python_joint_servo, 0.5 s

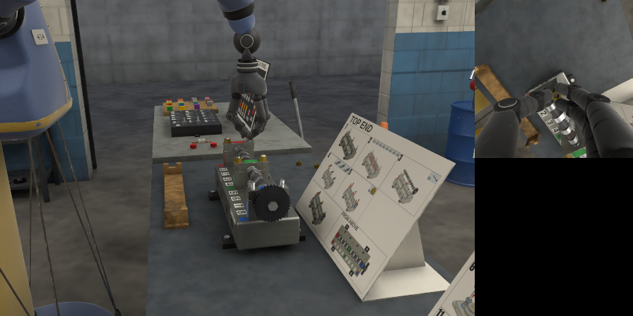R joints 118 23 -132 110 -53 15 -158, 728 -111 185, 1 1 -100, 86 -51 0, 3, tips 0 -13 175, 15 11 177, -15 13 177. Torso joints 742. Base. Camera 561 -1335 513, 10 94 -31, 99 -11 -2
arm.servo_j([2.067, 0.405, -2.307, 1.913, -0.932, 0.254, -2.753])
arm.gripper.move(0.003)
arm.move_thumb(0.000, -0.013, 0.175)
arm.move_index(0.015, 0.011, 0.177)
arm.move_middle(-0.015, 0.013, 0.177)
torso.move(0.742)
base.move(0.000, 0.000, 0.000)

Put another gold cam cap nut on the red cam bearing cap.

arm.servo_j([2.057, 0.404, -2.309, 1.909, -0.928, 0.244, -2.754])
arm.gripper.move(0.000)
arm.move_thumb(0.000, -0.009, 0.173)
arm.move_index(0.015, 0.007, 0.176)
arm.move_middle(-0.015, 0.010, 0.176)
